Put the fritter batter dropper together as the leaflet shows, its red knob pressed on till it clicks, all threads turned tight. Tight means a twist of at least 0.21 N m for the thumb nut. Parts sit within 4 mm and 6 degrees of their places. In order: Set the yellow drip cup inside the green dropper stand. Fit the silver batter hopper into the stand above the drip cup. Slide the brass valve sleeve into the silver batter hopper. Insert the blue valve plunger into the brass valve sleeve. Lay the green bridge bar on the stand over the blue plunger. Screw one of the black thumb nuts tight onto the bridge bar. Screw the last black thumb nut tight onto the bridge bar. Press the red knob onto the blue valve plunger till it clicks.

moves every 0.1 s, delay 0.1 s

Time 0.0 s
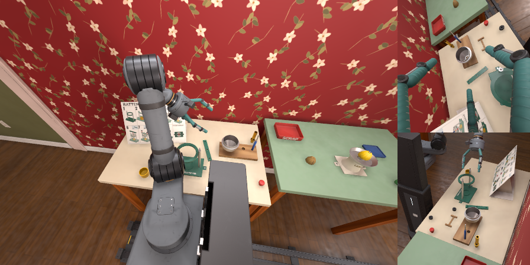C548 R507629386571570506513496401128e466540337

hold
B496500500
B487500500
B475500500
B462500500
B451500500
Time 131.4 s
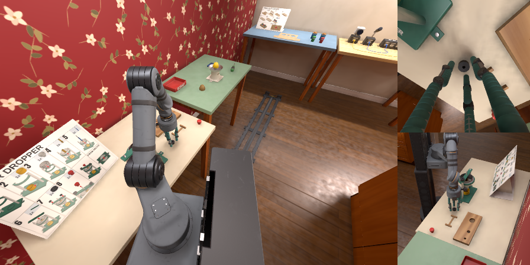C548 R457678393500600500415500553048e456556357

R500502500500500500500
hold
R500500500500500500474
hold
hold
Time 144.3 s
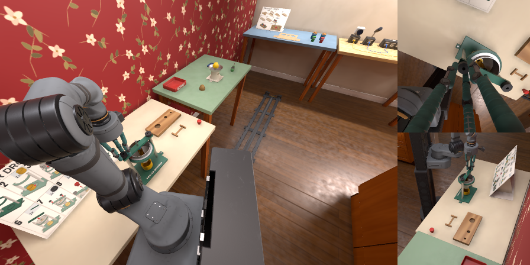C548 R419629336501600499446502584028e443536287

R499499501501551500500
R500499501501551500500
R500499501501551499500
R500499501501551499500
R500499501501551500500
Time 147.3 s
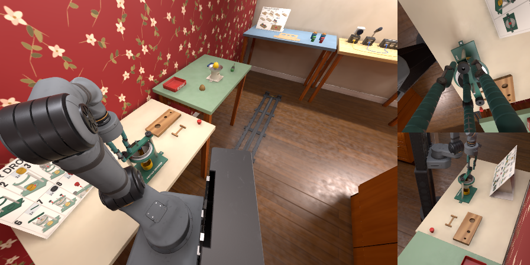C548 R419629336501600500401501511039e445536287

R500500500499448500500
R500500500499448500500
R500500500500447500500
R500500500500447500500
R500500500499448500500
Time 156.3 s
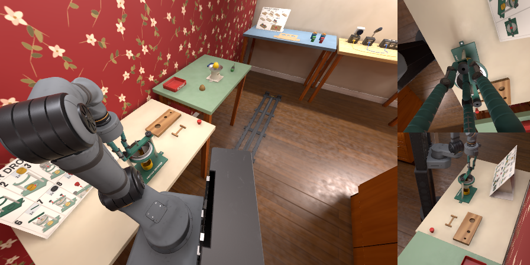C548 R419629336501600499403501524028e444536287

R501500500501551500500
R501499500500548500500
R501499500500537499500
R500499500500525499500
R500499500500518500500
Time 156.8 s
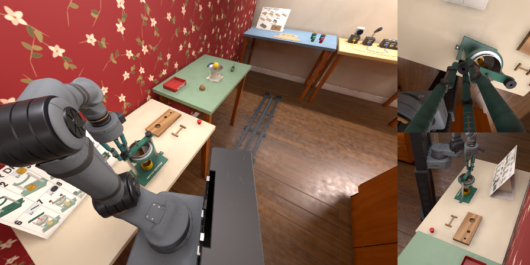C548 R419629336501600499451501587028e440536286

R500499500500517500500
R500499500500517500500
R500499500501519500500
R500499500501531500500
R500499500500544500500
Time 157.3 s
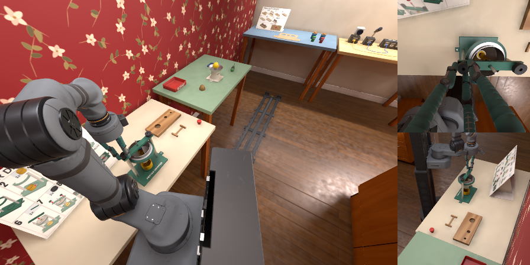C548 R419629336501600499485501599028e439536285

R500499500500550500500
R500499500500551500500
R500499500500551500500
R500499500501551500500
R500499500501551500500
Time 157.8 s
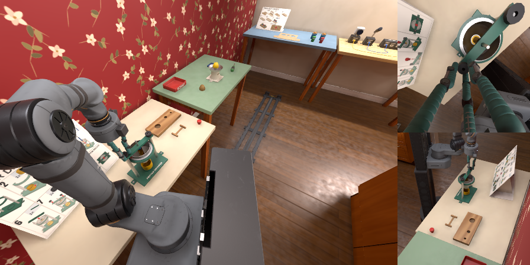C548 R419629336501600499571500571028e437536284

R500499500500548500500
R500499501500530500500
R500499501500511500500
hold
hold
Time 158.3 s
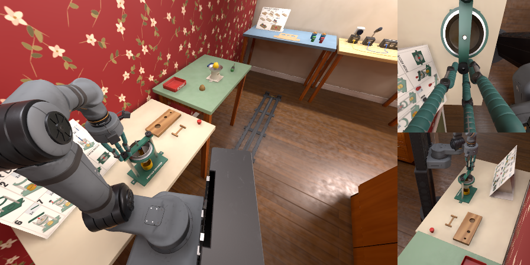C548 R419629336501600499597500522028e436536284

R500500501500499500510
R500500501500496500500
R500500500500478500500
R500500499500458500500
R500500500500448500500
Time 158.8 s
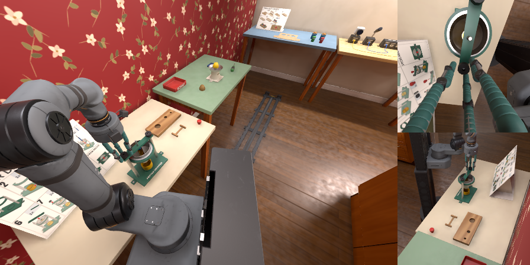C548 R419629336501600499590500543039e436536284

R500500500499447499500
R500501500499447499500
R500501500500447500500
R500500500500447501500
R500499500499448500500
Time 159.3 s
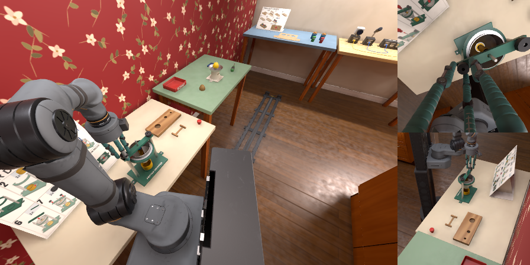C548 R419629336501600500513500599039e437536284

R500500500499448500500
R499500500499447500500
R500500500500447500500
R500500500500447500500e510500504
R500500500499447500500
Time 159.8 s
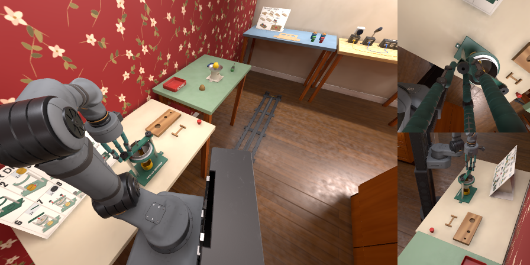C548 R419629336501600500424501565039e440536285

R500500500499448500500
R500500499499448500500
R500500499499447500500
R500500500499447500500
R500500501499447501500
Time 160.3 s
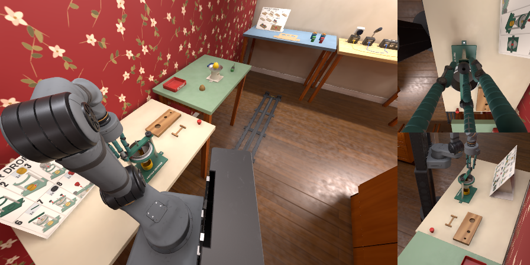C548 R419629336502600499404501472039e445536288

R500500500499447501500
R500500500500448500500
R500500500500448500500
R500500500499447500500
R500500500499447500500
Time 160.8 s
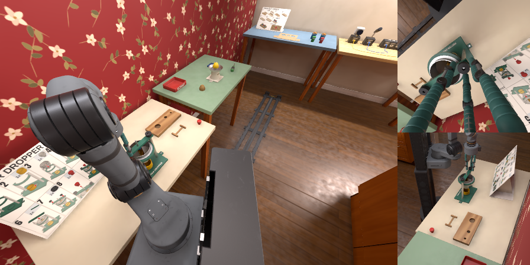C548 R419629336501600500470500405039e451536291

R500500501500447500500
R500500500500448500500
R500500500499453500487
R500500500499478500500
R499500500500507500500
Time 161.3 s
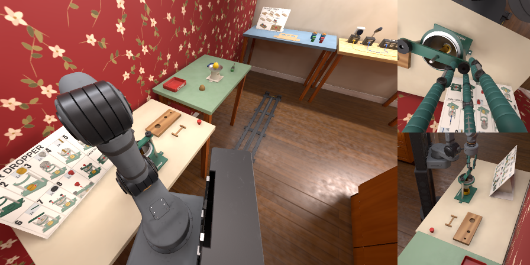C548 R419629336501600499557499418036e457536296

R499500499500531500500
R499500500500545500500
R499500500500551500500
R499500500501552500500
R499500500501553500500
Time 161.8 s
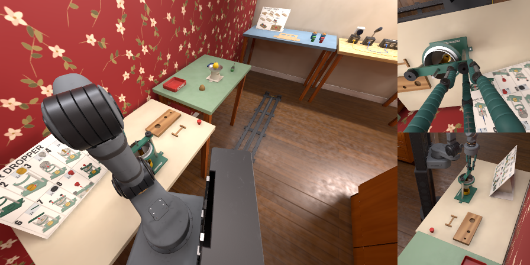C548 R419629336501600499493499400028e453536294

R499500500501553500500
R499500500501552500500
R499500500501552500500
R499500501501552500500
R499500501501552500500
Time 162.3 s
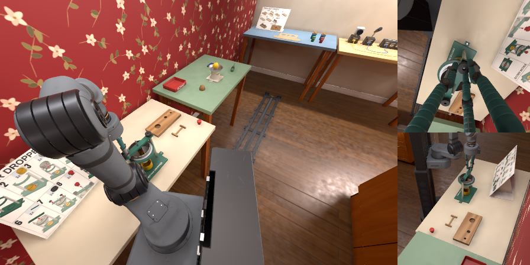C548 R419629336501600499414500449028e448536290

R499500501501552500500
R499500501501552500500
R499500501501552500500
R500499501501552500500
R500499501501552500500
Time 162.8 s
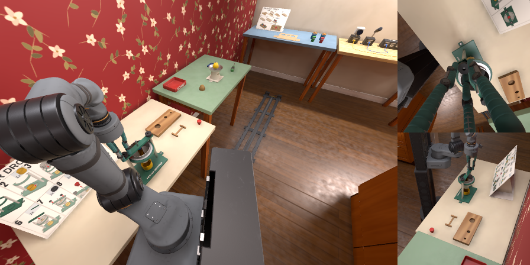C548 R419630336501600498409501542028e443536287

R500499501501552499500
R500499501501552499500
R500499501501551500500
R500499501501551500500
R501499501501551499500
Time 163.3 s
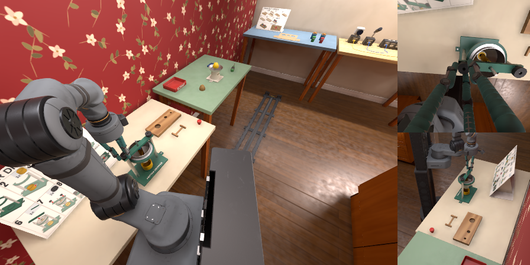C548 R419630336501600498473502596028e439536286

R501499501501551499500
R501499501501552499500
R501499501501552499500
R501499501501551500500
R501499501501551500500
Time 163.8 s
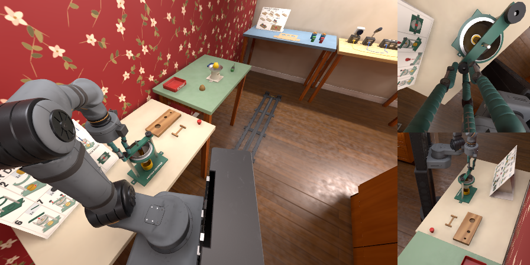C548 R419630336501600499571500570028e437536284

R501499501501548499500
R501499501500530499500
R501499500500511500500
hold
hold
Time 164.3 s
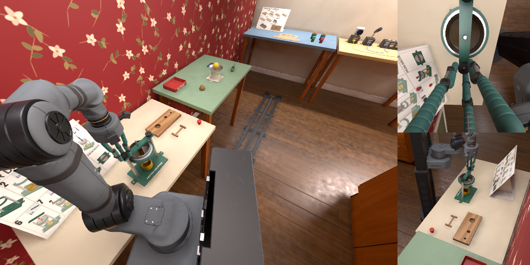C548 R419630336500600499598500522028e436536284

R501499500500499499510
hold
R501500500
hold
hold
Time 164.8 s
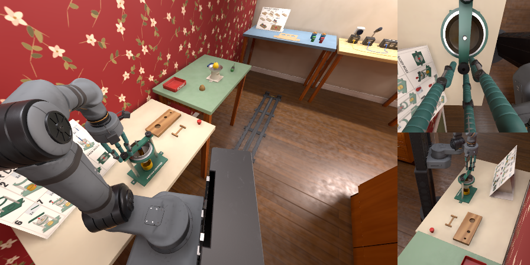C548 R419630336501600499598499522039e435536284

hold
R500500500500488500500
R500500500500466500500
R500500500500450500500
R500500500499445500500
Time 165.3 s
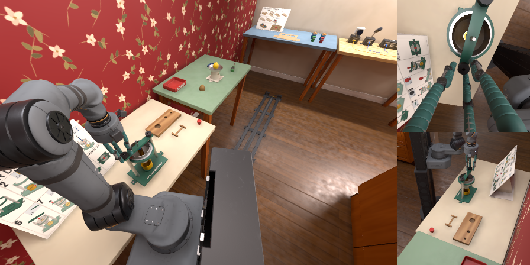C548 R419630336501600499585499553039e436536284

R500500500499445500500
R500500500499445500500
R500500500500444500500
R500500500500444500500
R500500500499445500500
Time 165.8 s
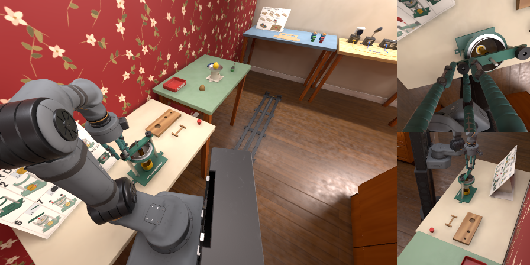C548 R419630336501600500498500600039e438536285

R500500500499445500500
R500500500499462501487
R500500500500492501500
R500500500500519500500
R500500500500536500500
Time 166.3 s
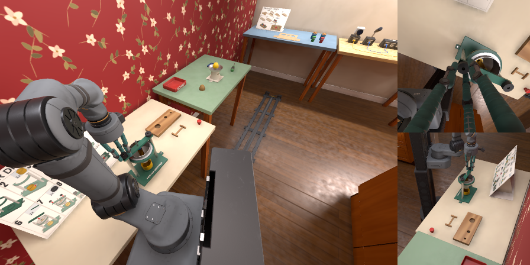C548 R419630336501600499444501583029e440536285

R500500500500540500500
R500500500500534500500
R500500500500529500500
R500500500500527500500
R500500500501526500500
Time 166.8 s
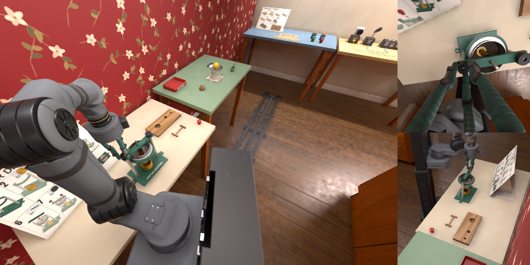C548 R419630336501600499504501600029e438536285

R500499500501526499500
R500499500500526500500
R500499500500526500500
R500499500500525500500
R500499500500526500500
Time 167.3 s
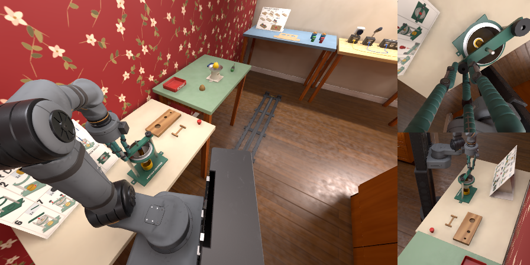C548 R419630336501600499550500586028e437536284

R500499500500526500500
R500499500500526500500
R500499500500526500500
R500499501501526500500
R500499501501526500500
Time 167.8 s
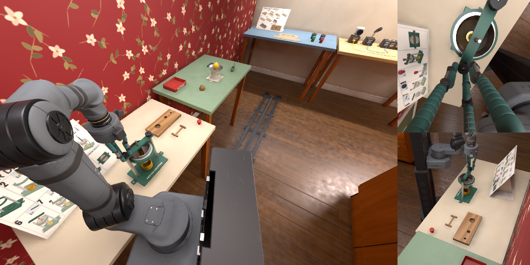C548 R419630336501600499585500553028e436536284

R500499501500526500500
R500500500500495500500
hold
hold
hold
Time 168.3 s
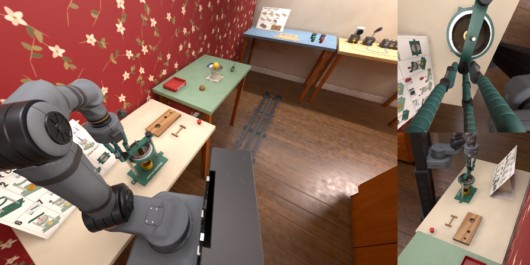C548 R419630336501600499590500543029e436536284

R500500500500499500500
R500500500500501500490
R500500500500507500500
R500500500500512500500
R500500500500510500500
hold
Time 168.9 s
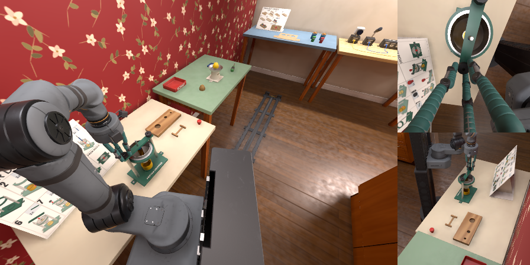C548 R419630336501600499593500537028e435536284

hold
R500500500500501500514
hold
hold
hold
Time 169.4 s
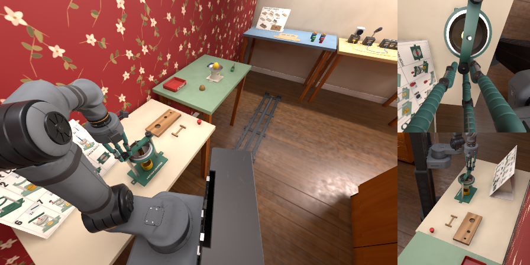C548 R419630336501600499594500534035e435536284

hold
hold
R500490500
R501480501500500500508
R505473506502500502500
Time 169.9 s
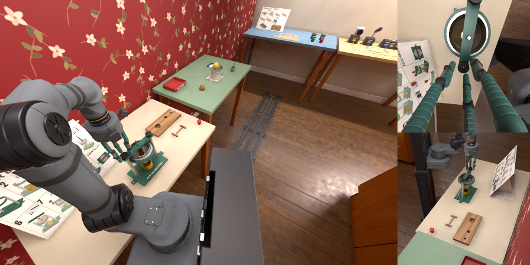C548 R419627336501600499594499533042e436536283

R512471513504500504500
R522475524509499507500e501500490
R530483535513498508500e498500494
R536493540514498507500
R538500544513498504500
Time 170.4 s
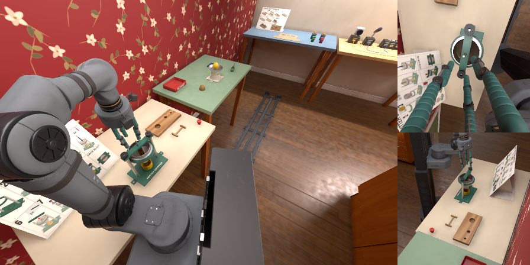C548 R429615349489598514593505536050e437536279

R539506545512499501500
R537509543511499499500
R536512541509499498500
R536515542507500496500
R536518542506500495500
